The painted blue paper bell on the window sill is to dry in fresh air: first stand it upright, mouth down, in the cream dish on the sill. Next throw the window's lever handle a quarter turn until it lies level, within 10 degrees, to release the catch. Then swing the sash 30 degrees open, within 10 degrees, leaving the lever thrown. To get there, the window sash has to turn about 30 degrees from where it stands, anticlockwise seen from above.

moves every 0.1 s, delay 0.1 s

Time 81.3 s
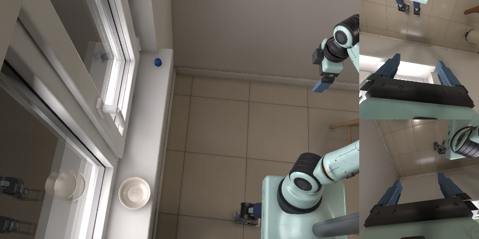C570 R604741373500600500489500401094e637716314 L515741230500600500489500401094e577715202

R488505504501501502500
R477510509502503504494
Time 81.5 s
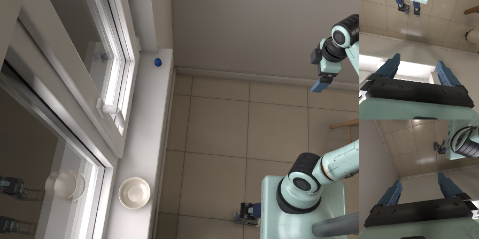C570 R603742373500600500489500401094e637716314 L515741230500600500489500401094e577715202

R461518515503505507500
R447523520503506509496
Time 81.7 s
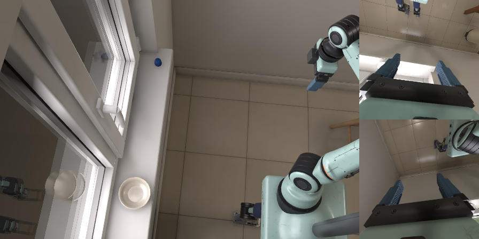C570 R600743374498600501488501401088e636715314 L515741230500600500489500401094e577715202

R438527523504507511500 L499500500
R435528524504508512496
